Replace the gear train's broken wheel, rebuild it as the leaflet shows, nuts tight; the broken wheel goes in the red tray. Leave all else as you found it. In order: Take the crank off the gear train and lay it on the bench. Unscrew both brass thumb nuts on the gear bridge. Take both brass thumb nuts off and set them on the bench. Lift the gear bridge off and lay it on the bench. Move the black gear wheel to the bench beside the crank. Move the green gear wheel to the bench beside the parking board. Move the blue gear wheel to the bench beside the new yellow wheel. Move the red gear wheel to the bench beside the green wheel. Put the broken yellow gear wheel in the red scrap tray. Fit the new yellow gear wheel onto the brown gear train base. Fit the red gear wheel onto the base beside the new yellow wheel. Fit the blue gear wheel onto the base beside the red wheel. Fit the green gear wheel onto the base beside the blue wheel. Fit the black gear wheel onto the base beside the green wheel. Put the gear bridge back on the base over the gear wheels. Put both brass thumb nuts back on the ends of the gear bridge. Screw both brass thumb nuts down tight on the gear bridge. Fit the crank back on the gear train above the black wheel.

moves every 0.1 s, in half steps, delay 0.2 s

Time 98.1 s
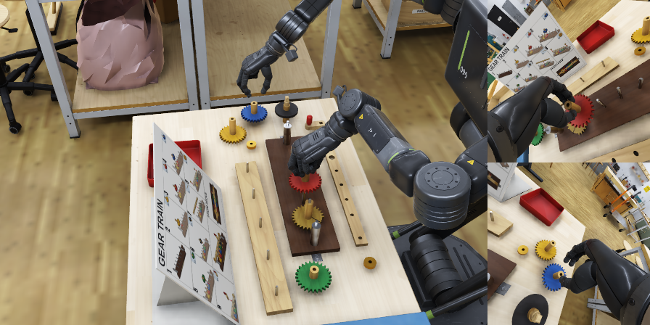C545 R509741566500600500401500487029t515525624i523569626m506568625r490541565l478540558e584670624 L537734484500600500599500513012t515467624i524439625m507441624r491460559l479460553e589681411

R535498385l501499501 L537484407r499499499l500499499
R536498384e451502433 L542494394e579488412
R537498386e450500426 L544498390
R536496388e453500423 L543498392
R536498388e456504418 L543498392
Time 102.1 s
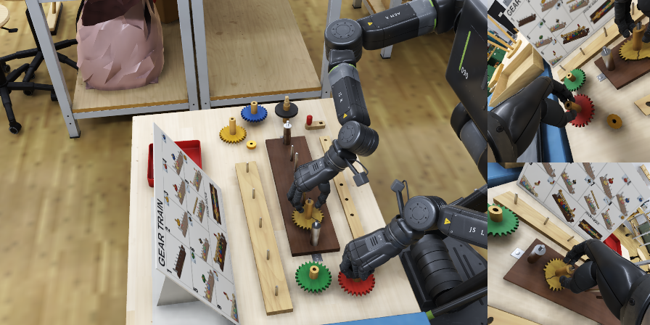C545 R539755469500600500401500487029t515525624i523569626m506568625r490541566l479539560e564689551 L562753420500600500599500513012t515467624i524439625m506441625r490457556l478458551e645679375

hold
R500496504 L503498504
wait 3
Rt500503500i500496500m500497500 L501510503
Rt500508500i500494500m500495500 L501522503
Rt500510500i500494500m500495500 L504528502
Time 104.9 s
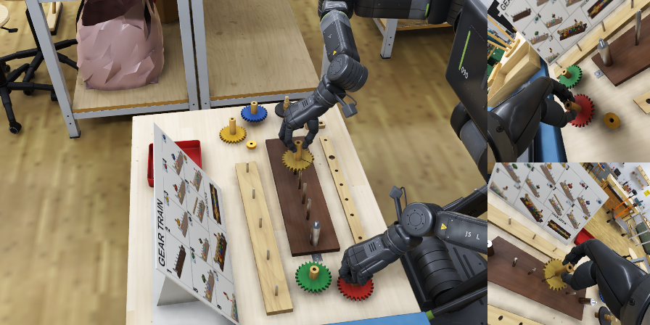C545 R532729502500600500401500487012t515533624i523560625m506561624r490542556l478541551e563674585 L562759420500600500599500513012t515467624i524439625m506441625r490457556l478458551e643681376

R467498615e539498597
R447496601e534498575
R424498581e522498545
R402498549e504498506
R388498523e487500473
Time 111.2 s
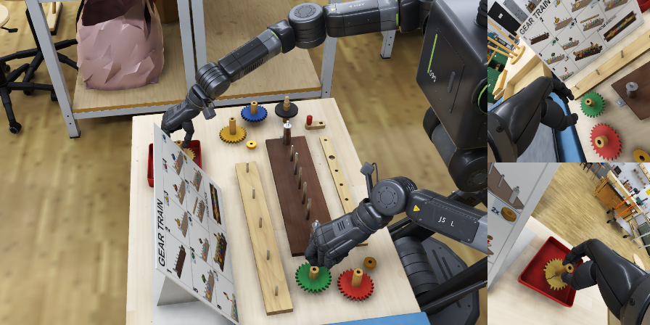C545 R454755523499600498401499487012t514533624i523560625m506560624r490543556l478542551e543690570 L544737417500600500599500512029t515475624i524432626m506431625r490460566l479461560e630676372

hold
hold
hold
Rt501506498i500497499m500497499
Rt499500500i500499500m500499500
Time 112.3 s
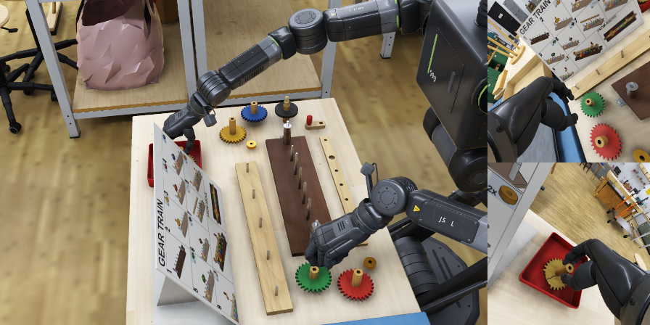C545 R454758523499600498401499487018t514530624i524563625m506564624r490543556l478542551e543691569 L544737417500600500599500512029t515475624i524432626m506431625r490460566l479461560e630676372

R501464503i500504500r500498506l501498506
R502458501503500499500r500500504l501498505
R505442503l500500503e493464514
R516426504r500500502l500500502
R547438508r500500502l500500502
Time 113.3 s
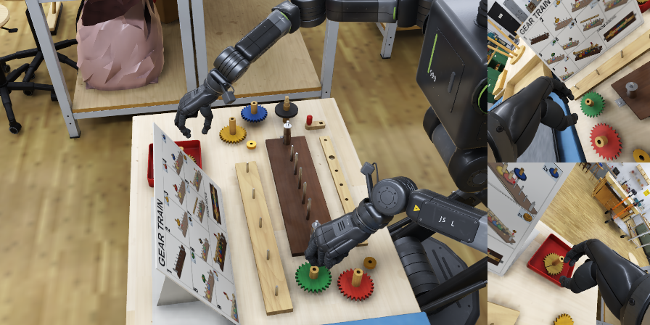C545 R469740525499600500401499488029t515525624i524569625m506569625r490541565l478539559e545681589 L544737418500600500599500512029t515475624i524432626m506431625r490460566l479461560e630676372

R504500500
hold
hold
B496500500
B484500500
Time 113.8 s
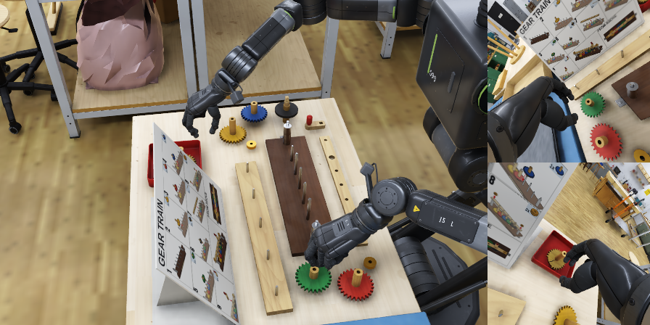C545 R471741525500600500401500487029t515525624i524569625m506569625r490540566l478539559e546681590 L544737417500600500599500512029t515475624i524432626m506431625r490460566l479461560e630676372

B468500500
B458500501
B457500501
B467500500
B482500500
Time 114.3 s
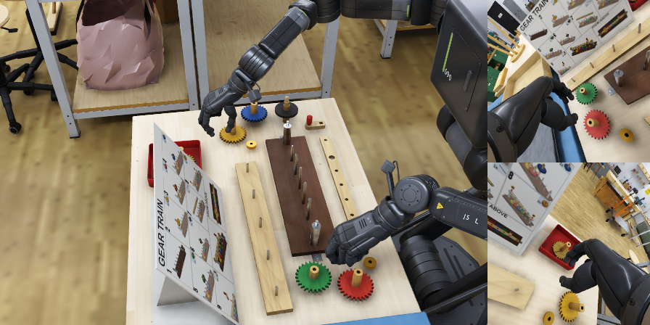C545 R488740527499600500401499487029t515525624i524569625m506569625r490540566l478539559e561681593 L561737419500600500599500513029t515475624i524432626m506431625r490460566l479461560e647676374

hold
hold
hold
hold
hold
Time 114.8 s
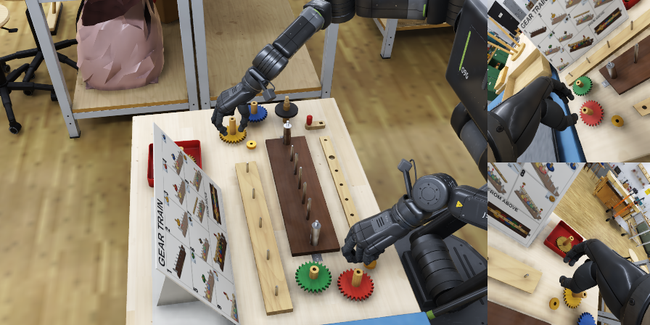C545 R490742527500600500401500487029t515525624i524569625m506569625r490540566l478539559e565681592 L562738420501600500599499513029t515475624i524432626m506431625r490460566l479461560e650676375

hold
hold
hold
hold
hold
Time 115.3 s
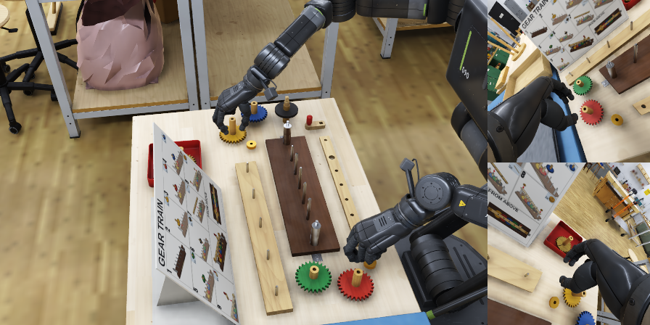C545 R491741527500600500401500487029t515525624i524569625m506569625r490540566l478539559e565681592 L564737420500600500599500513029t515475624i524432626m506431625r490460566l479461560e650676375

R502496528 L497518505
R501496556 L491542509
R498498589 L491560509
R497500604 L496556504
R497508610e532498565 L501536503
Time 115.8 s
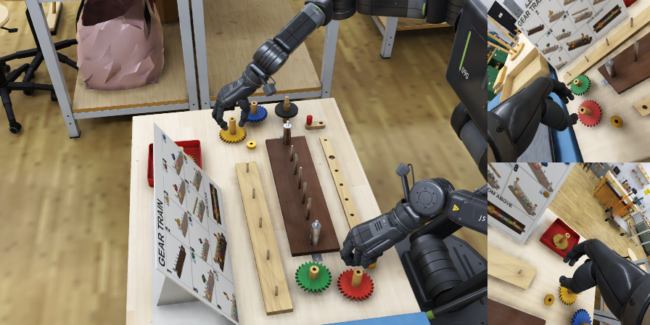C545 R491741536500600500401500487029t515525624i524569625m506569625r490540566l478539559e568681599 L562744421500600500599500513029t515475624i524432626m506431625r490460566l479461560e647678375

R498518602e530500555
R501536570
R501546538
R501536512
hold
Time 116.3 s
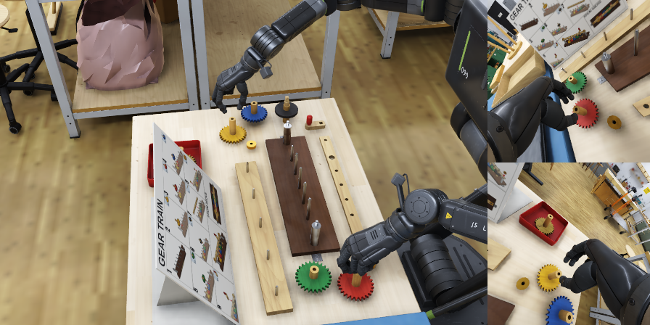C545 R490748557500600500401500487029t515525624i524569625m506569625r490540566l478539559e574683610 L562749421500600500599500513029t515475624i524432626m506431625r490460566l479461560e646680375

R500500500
hold
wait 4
R503498499
hold
hold
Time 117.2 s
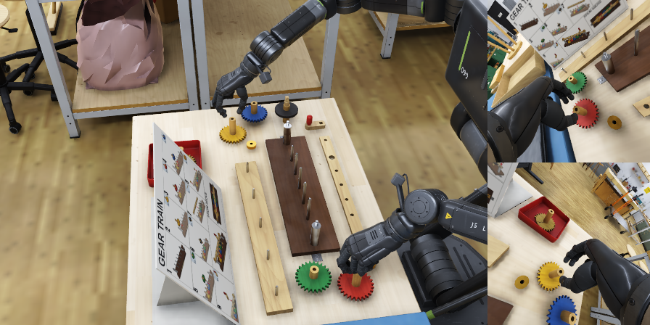C545 R490749557500600500401500487029t515525624i524569625m506569625r490540566l478539559e574684610 L562749421500600500599500513029t515475624i524432626m506431625r490460566l479461560e646680375

hold
R502516501 L502516501
R503534499 L502534501
R503546499 L504546500
R503542499500502500500 L503542499
R502528501 L502526501501500503500
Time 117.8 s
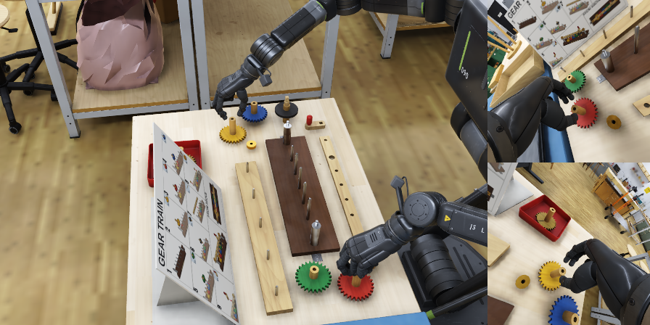C545 R490754556500600500401500487029t515525624i524569625m506569625r490540566l478539559e574687608 L562754421500600500599500512029t515475624i524432626m506431625r490460566l479461560e644681376

L502510501
hold
hold
hold
Rt500506500i500494500m500495500
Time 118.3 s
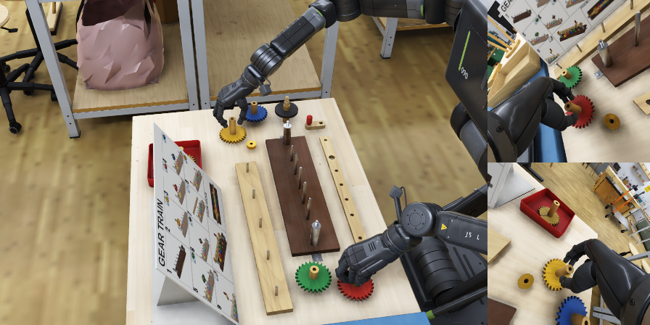C545 R490759556500600500401500488029t515525624i524569625m506569625r490540566l478539559e573689607 L562759421499600500599501513029t515475624i524432626m506431625r490460566l479461560e644682376

Rt500510500i500490500m500490500
Rt500505499i500498499m500498499
Rt500501500i500498500m500499500
Rt500500499i500499500m500499500
Rt501506499i499495500m500495500
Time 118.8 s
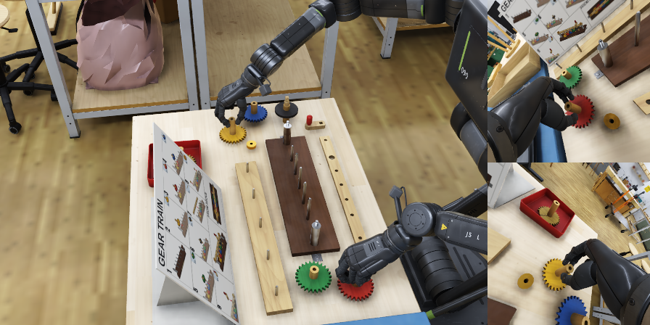C545 R490759556500600500401500488017t515531624i524563625m506564625r490540566l478539559e573689607 L562759421499600500599501513029t515475624i524432626m506431625r490460566l479461560e644683376

Rt501512497i499493498m500493498r500500497l501500498
R502494501t501512497
R502480501r500500497l501501497
R502460501i499495498m499494497r500500497
R502442501l501500498e498470508
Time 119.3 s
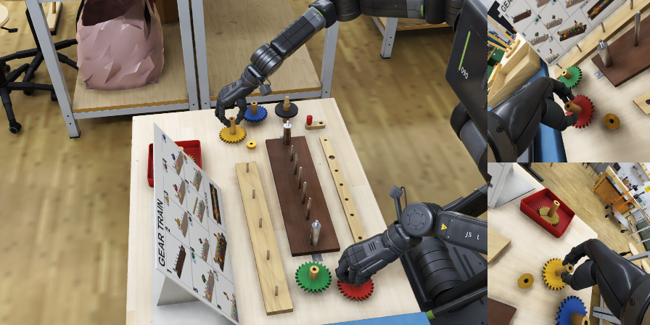C545 R490758556500600500401500488012t515534624i524560625m507561625r490540563l479540557e573688608 L562759421499600500599501513029t515475624i524432626m506431625r490460566l479461560e644683376

R502434501r500500497l500500498e501462512
R502436501
R504442502i499495499m500495499r500501497l500500498
R503426499
R506412492r500501498l500501498
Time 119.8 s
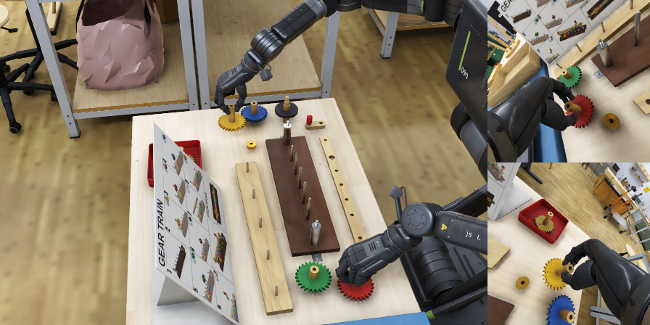C545 R490744556500600500401500488011t515534624i524560625m506560625r490541559l479540554e574681610 L562759421499600500599500513029t515475624i524432626m506431625r490460566l479461560e644683376

R524424461
R543452427
R555478402t500511497i499494498r500501499l500501499e481486471
R559490395t500512496m500494497e477490462
R560496393r500501499e477494457
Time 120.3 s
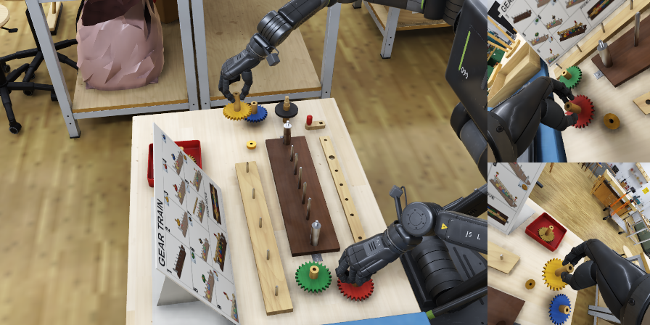C545 R497729544500600500401500488011t515534624i523560625m506560625r490542557l478541552e572676608 L562758421499600500599501513029t515475624i524432626m506431625r490460566l479461560e644683376

R562498394e473500446
R562498394e472500439
R562500394e474502436
R561498396e474500427
R561498396e476500423
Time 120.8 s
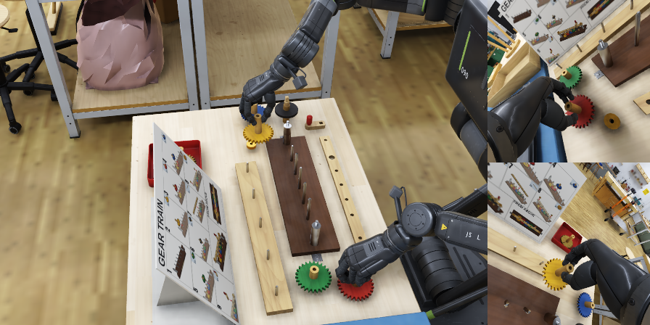C545 R512729518500600500401500488011t515534624i524559625m506560625r490542556l478542551e566675595 L562759421499600500599501513029t515475624i524432626m506431625r490460566l479461560e644682376

R561498396e478502415
R561498396e482502411
R558496397e487502409
R561498396e492502400
R561498396e497504398
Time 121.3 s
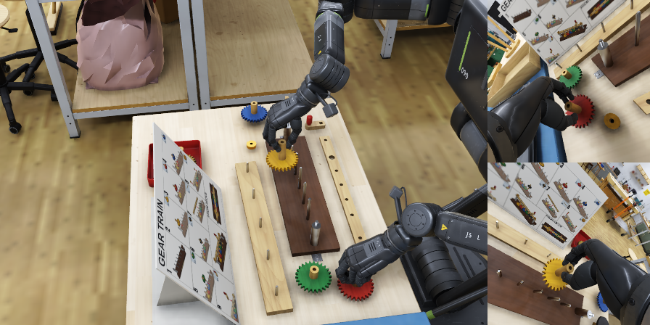C545 R528729490500600500401500488011t515534624i524559625m506560625r490542556l478542551e561675575 L562759420499600500599501513029t515475624i524432626m506431625r490460566l479461560e644682376

R558500402e503504399
R546514422
R532528449
R516526477
hold
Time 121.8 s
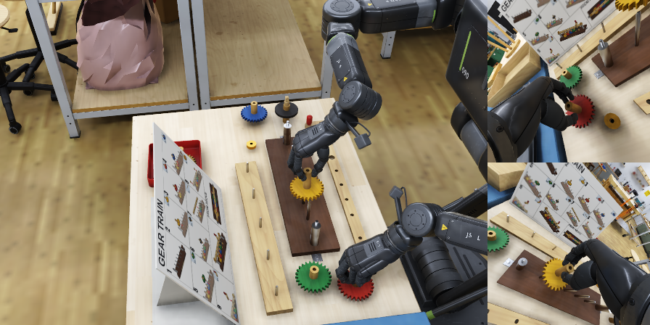C545 R539732471500600500401500488011t515534624i524559625m506560625r490542556l478542551e562678554 L562759420499600500599501513029t515475624i524432626m506431625r490460566l479461560e644682376

hold
hold
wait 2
R504500500500500504500
R507504499501500507500
R508512497
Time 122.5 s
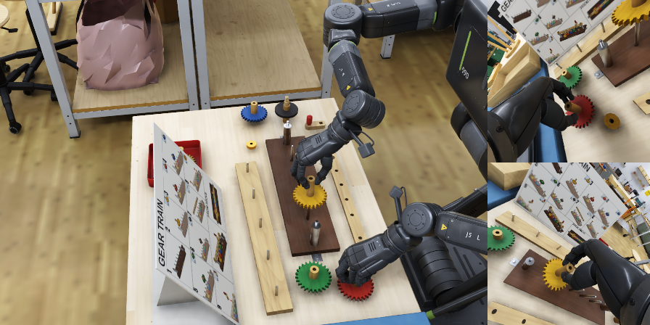C545 R539734470500600500401500488011t515534624i524559625m506560625r490542556l478542551e563679553 L562759421499600500599501513029t515475624i524432626m506431625r490460566l479461560e644682376

R504518500
R502528501
R501536503
R501552503
R502562501e505530494
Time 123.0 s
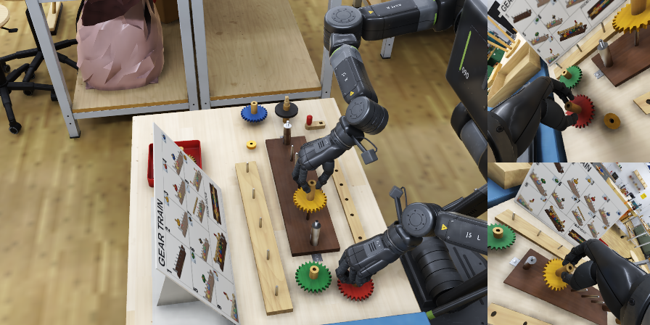C545 R540739469497600500401497488011t515534624i524559625m506560625r490542556l478542551e563682552 L562759420499600500599501513029t515475624i524432626m506431625r490460566l479461560e644682376

R502562501e506528492
R502548501
R502534501
R502524501
R502512501
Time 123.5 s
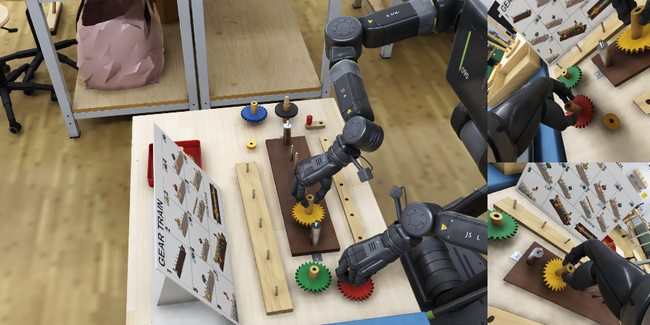C545 R540752469497600500401497488011t514534624i524559625m506561625r490542556l478542551e564689550 L562758421499600500599501513029t515475624i524432626m506431625r490460566l479461560e644682376

hold
hold
Rt501509497i499495498m500495498 Lt500498500i499503500m500502500
Rt500503499i500498499m500498499 Lt500492500i499506500m500508500
Rt500499500i500501500m500501500 Lt500490500m500510500
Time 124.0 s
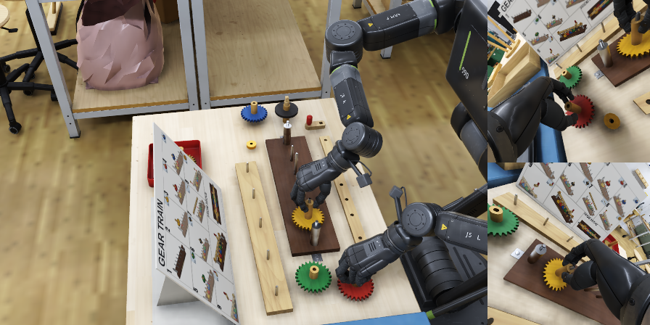C545 R540755469497600500401497488011t514534624i523559625m506561625r490542556l478542551e565690550 L562759421499600500599501513026t515474624i524433626m506432625r490460566l479461560e644682376

R502496501i500502500m500501500 Lt500496500i500506500m500505500
R501480503t501498500i500502500m500502500 Lt500496500i500505500m500504500
R501462503499500497500t501498500i500503500m500502500 Lt500498499i500502499m500501499l500500499
R501448503500500496500t501494500i500507500m500505499r500499501l500499501 Lt501492498i500502499m500503499r500499498l500500498
R501446507500500496500m500505500r500499504l500500503 L501494503t501490496i499503498m500503498r500500497l501500497
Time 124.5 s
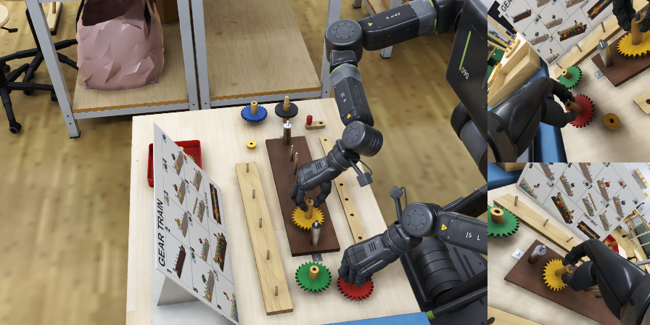C545 R540752469498600500401498488016t514531624i524561625m506564625r490542556l478542551e564688551 L562759420499600500599501513014t515468625i524439626m506440625r490460566l479461560e644682376

R494446526t501495500i500505500l500499504e490466524 L501480503t501493498m500502499
R486452551r500499507e488466547 L501460503t501493498i499505499m499503499r500500497l501499497
R478470581l501497504e488476577 L501442503r500500497
R472488602t500499501r500499505l501498503e494488598 L501434503l500500498
R468496614l501499503e500490607 L502436501t500492498i499506498m500503499r500500497l500500498
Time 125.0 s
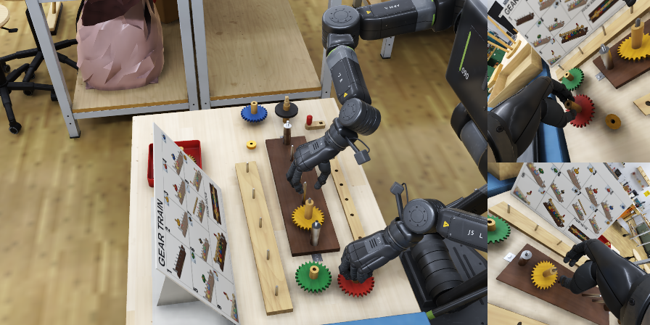C545 R537741477500600500401500488028t515525624i524568625m506568625r490540563l478540556e562682560 L562753421499600500599501513012t515466624i524438626m506441625r490460562l479460556e645681376

R467498615e507492606 L501440503
R468498614l500500502e514492606 L501432503r500499497l500499498
R467498615l500500501e521494602 L498420508
R468498614e526490600 L488426537500496500500
R467500615e531490598 L478446567498490499500t501492498r500499498l500499498
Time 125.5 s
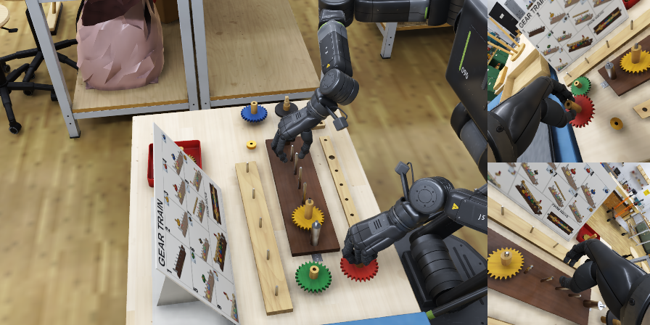C545 R528740505499600500401499488029t515524625i524568625m506568625r490540566l479539560e564680586 L562736421499600500599501513011t515466624i523438625m506441625r490459558l479460553e648676375

R465498615e537490592 L466470595498486499500e389506525
R464498616e543492588 L460486603500484500500t502491497i499506498m500503499e373508540
R466498613e545492580 L461496606500484500500t502489497i499507498r499498499l500499500e372510550
R468500614e548494575 L463500605500482500500t502488496m500504498e372514564
R468496614e548492569 L463498605500484500500t501492498i499506498m500502499e378512574
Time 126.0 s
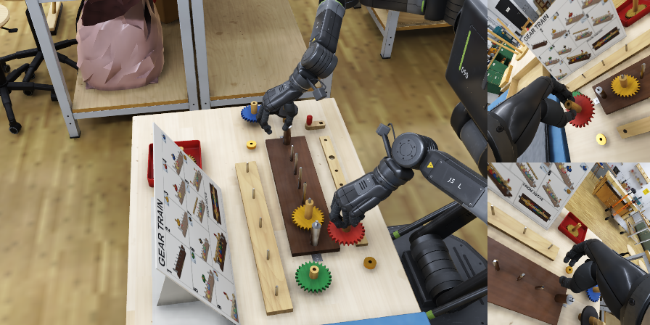C545 R519741532500600500401500488029t515524625i524568625m506568625r490540566l479539560e573677609 L554729442500600500597500523011t515466624i524438625m506442625r490458556l478459551e623678382

R468496614500500500500e549492563 L463496605500484500500e387510582
R468498614e547494557 L463498605500484500500i499507498e395512593
R468500614e547494550 L463498605500484500500e404510599
R470508610 L462500604500484500500e413510607
R471516599 L464500598499484502500e426506604
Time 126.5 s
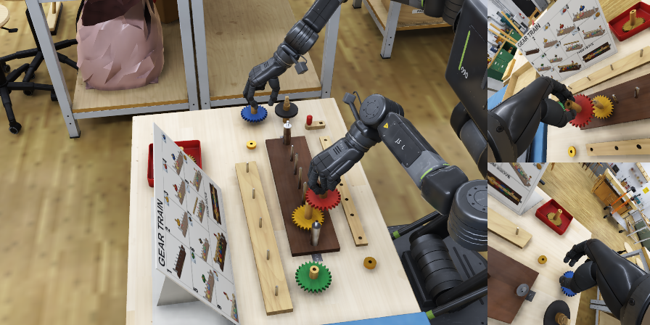C545 R511741560500600500401500488029t515524625i524568625m506568625r490540566l479539560e584676624 L544729467500600500593500537011t515466624i524438625m506442624r490457556l478458551e596681402

R481534569500500500500 L474514574499488502500
R491548536 L486530547499492502500
R499536511 L494526517
R501514498
L501498498502500501500
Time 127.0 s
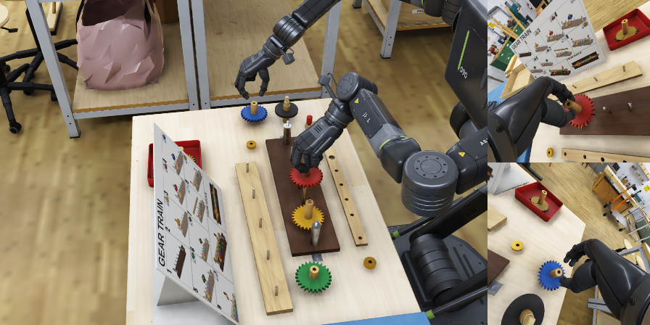C545 R506749575500600500401500488029t515524625i524568625m506568625r490540566l479539560e588678628 L537734483500600499589501545011t515466624i524438625m506442624r490457556l478458551e585684419

hold
hold
L503498499
hold
hold
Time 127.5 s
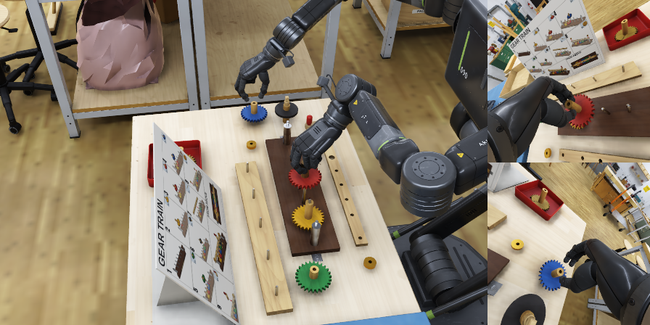C545 R506749575500600500401500488029t515524625i524568625m506568625r490540566l479539560e588679628 L537734483499600500589501545011t515466624i524438625m506442624r490457556l478458551e585684419

hold
R503496499 Li498507498
R503496499 L504498497m501501501
R504494497 L503498495
hold
R502496496
hold
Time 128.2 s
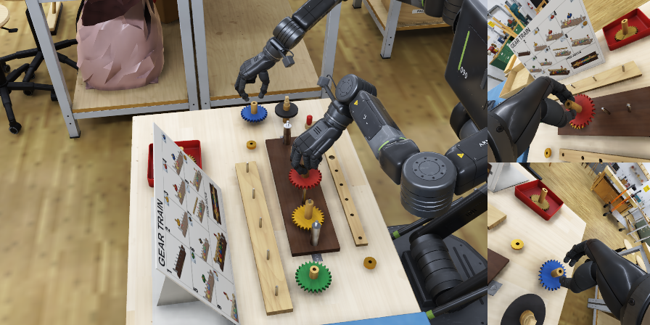C545 R506749575500600500401500488029t515524625i524568625m506568625r490540566l479539560e588678628 L537734483499600500589501545011t515466624i523438626m507442626r490457556l478458551e585684419

hold
R503516499 L507502499494500504500
R504534497 L511506501489500508500
R504546497 L510514503
R502544496 L506522501
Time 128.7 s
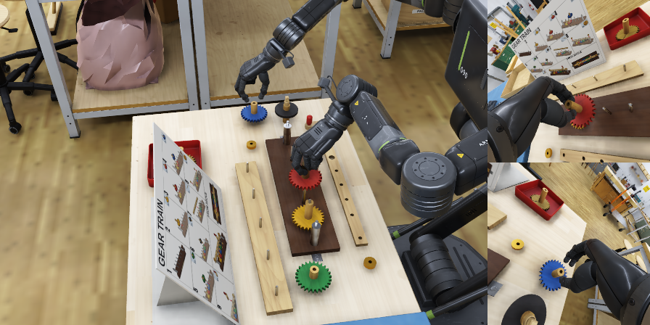C545 R506754575500600500401500488029t515524625i524568625m506568625r490540566l479539560e588680627 L538735483496600495589505545011t515466624i523438626m507442626r490457556l478458551e584684420

R503528495 L503536499499500502500
L504546497
L503560499e504526506
L503566499
L503556499
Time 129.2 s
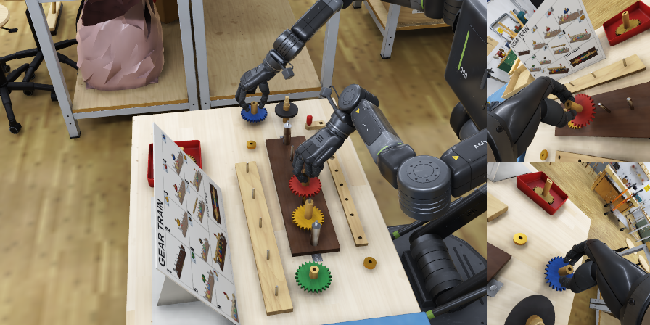C545 R506759574500600500401500488029t515524625i524568625m506568625r490540566l479539560e587683626 L539744483495600495589507545011t515466624i523438626m507442626r490457556l478458551e585689421

L504538497500504500500t501491497i499508497m500502498
L501518498500520500500t501490497i499509497m500503498
L502506496500536500500t502488497i499510497m499504498
L502498496502548501500t501493498i498508498m500501499e517480457
L503498495502550501500m500501499
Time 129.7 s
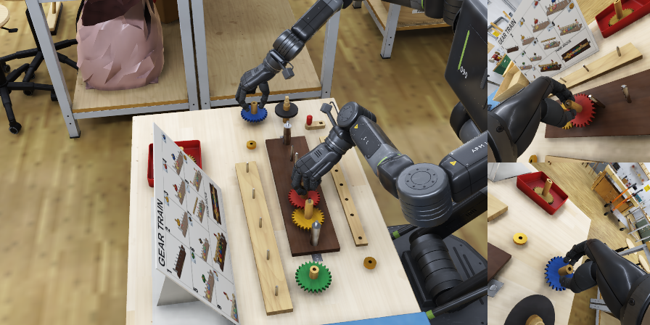C545 R506759575500600500401500488029t515524625i524568625m506568625r490540566l479539560e587683626 L538753483495600495594506534010t515465624i524438625m506442625r490457556l478458551e587693419

L502500496500552500500
L502500496500550500500t501492498i499509497
L502500496500552500500t501490497i499510497m500502500
L502500496503548499500t501489496i499511496m500503499e520476465
L502506496501534498500
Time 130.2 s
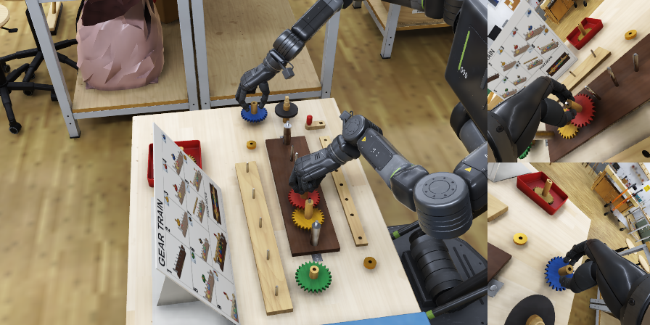C545 R506759575500600500401500488029t515524625i524568625m506568625r490540566l479539560e587683626 L538753483493600497599507492010t515465624i524438626m506442624r490457556l478458551e592688409

L502508496t502488496i498512496m500504498
L504508497m500504499
hold
hold
hold
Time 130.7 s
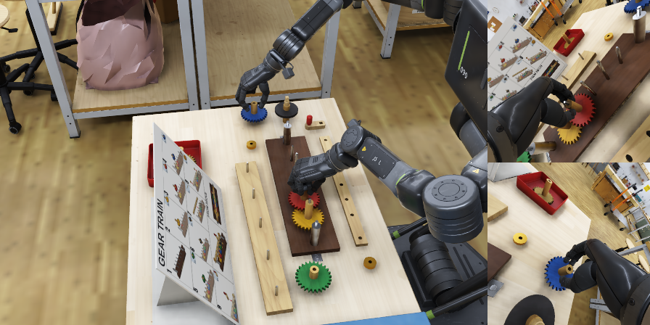C545 R506759575500600500401500488029t515524625i524568625m506568625r490540566l479539560e587683626 L538755483494600499597506477009t515465623i525438626m506443625r490457556l478458551e594686406

R501498498500498500500t500506500i500496501m501495500 Lt501494498i498506498m500501499
Ri500490501m501490500 Lt499500500i500501500m500499500
Rt500506500i500493500m500495500 Lt500501500i500499500
Rt500505500i500494500m500495500 L503496499t500502500i500499500m500498500
Rt500505500m500497500 L501480498501500498500t500502500i500498500m500498500
Rt501505498i499496499m500497499 L500462500501500494500t500503500i500498500m500497500
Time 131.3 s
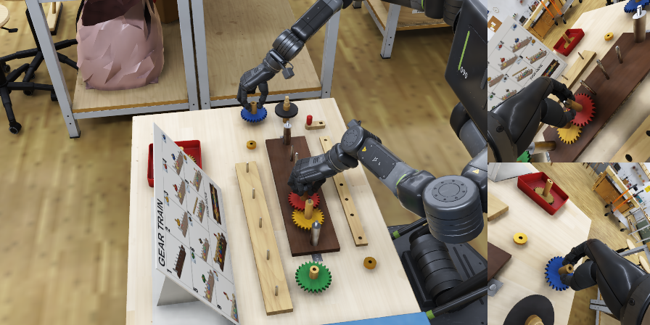C545 R506759575500600500401500487015t515530625i524560626m506561625r490540566l479539560e587683626 L538755482494600498597506478012t514466624i525435626m506442625r490457556l478458551e594686406

Rt501510496i499494497m499495497r500500497l500500498 L500448500503500490500t500507500i499494499m500490500r500502504l501502502
R503494499t501513495i499493497m499494497l501500497 L500444496503500490500t501507500i499496499l500501503
R503480499t501514496r500500497 L500446478501496494500t501506501i499498500r500502507l501502505
R503460499t501509498i499496499m500496499r500500497l501501497 L501450453499492497500m500498500r500500504l500501504
R501442498r500500497 L501470422501488498500r500500504e538474456
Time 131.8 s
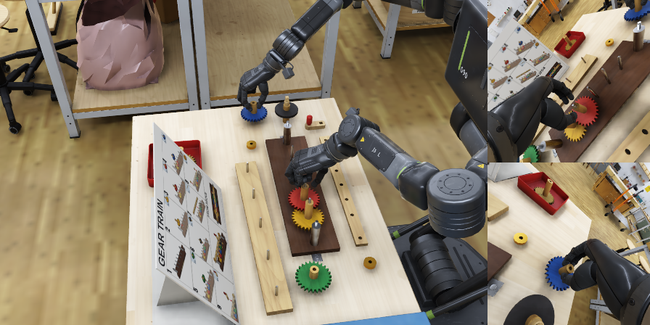C545 R506757575500600500401500487012t515532624i524558625m506560625r490540563l479539557e587682626 L538743480500600500598500479029t515474624i524430625m506431625r490459561l478460555e594680404

R502432496i499495499r500500497l500500498 L501486400500484500500l500500502
R502434496m500495498r500500497l500500498 L500496388500482500500r500500502
R503440499e505472507 L500498388500480500500r500500502l501500502
R503430499r500501497l500501498 L497498389500480500500
R505416489500502500500 L498500387500480500500r500501501
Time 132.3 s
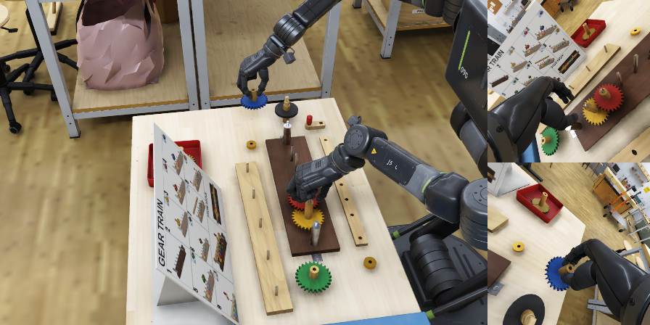C545 R506744574500600500401500487012t515532624i524558626m506560625r491540559l479540553e589677629 L538740459500600500600500491029t515475625i524431626m506431625r490459565l478460558e606676392

R516424459500506500500 L499498390500482500500r500501501e560492461
R529448425500510500500r499501499l500501499 L502500389500482500500e557490466
R537474400500512500500 L500508393500482500500e552496472
R541488391500514500500t501511497i499495498r499501499l500501499 L500522402500484500500e541506480
R542498389500514500500t502513496i499494498m500494497r500502499 L501538436500490500500e523512489
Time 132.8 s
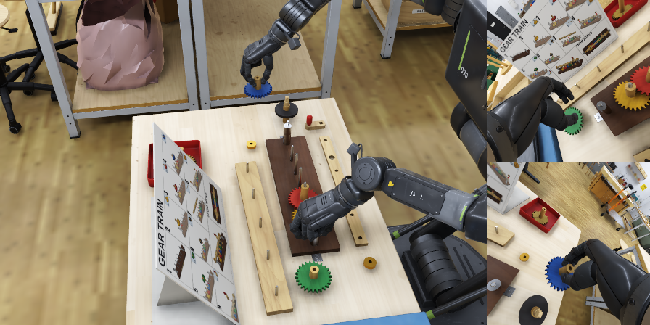C545 R511729563500600500400500493012t515532624i524558626m506560625r490541557l478541552e586671626 L538741432500600500600500507029t515475625i524431626m506431625r490460566l479460559e621675383

R541500391500514500500 L501548467500494500500e505516498
R541498391500514500500t502514496i498493498m500492497 L503536490
R541496391500514500500
R544498390500514500500e446498411
R544498390500514500500e449496401
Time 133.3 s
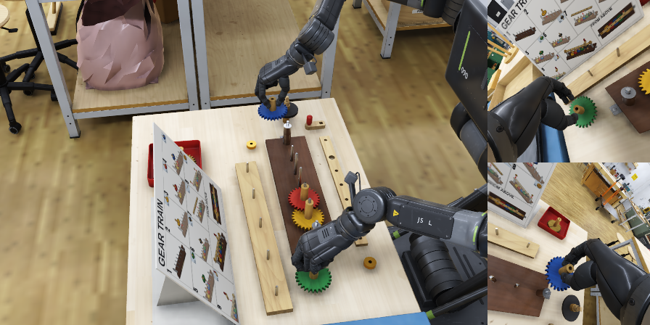C545 R521729536500600500400500505012t515532624i523558626m507560625r490543556l478542551e573672609 L538750423501600501599499512029t515475625i524431626m506431625r490460566l479460559e624677382

R543498392500514500500e455498393
R541498391500514500500e461504389
R541498391500514500500e469506384
R540502397500514500500t501510497i500495498m499495498e477508386
R532514422500510500500t501511497
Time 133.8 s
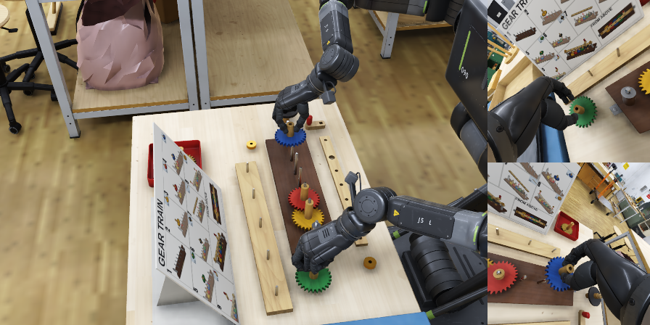C545 R531730508500600500401500517012t515532624i523558626m507559625r490543556l478542551e563672583 L538750423501600500599499513029t515475625i524431626m506431625r490460566l479460559e624678382

R522528451500506500500t501512497i499494498m499494497 L501496503
R511524479t501514496i498493498m500493497
R505510494t501510497i499495498m500495497
Rm500495498
hold
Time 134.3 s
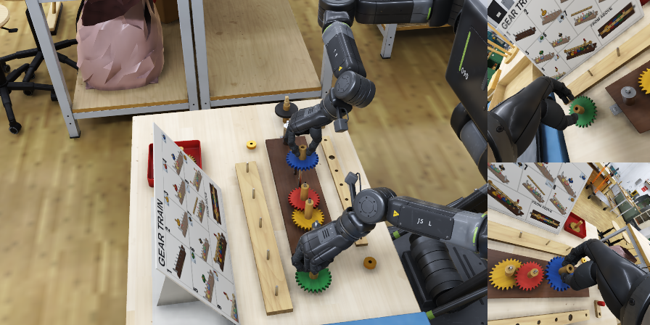C545 R536734496500600500402500522012t515532624i524558625m506559625r490543556l478542551e561675570 L538749423501600500599499513029t515475625i524431626m506431625r490460566l479460559e624678382

hold
hold
hold
R500498504 L501498503
R499500506 L500496504
hold
